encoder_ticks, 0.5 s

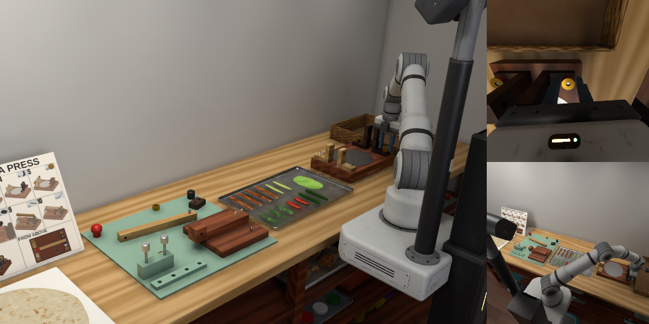R joints 52 52 73 0 55 -147, 469 -524 82, 1 0 -100, -100 -8 -1, 33. Torso joints 560. Base. Camera -616 1355 890, 66 -64 -40, -69 -73 4
2640,2640,2879,2049,2669,380,33,560,0,0,2048

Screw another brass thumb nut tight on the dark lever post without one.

2640,2639,2878,2050,2670,351,0,560,0,0,2048
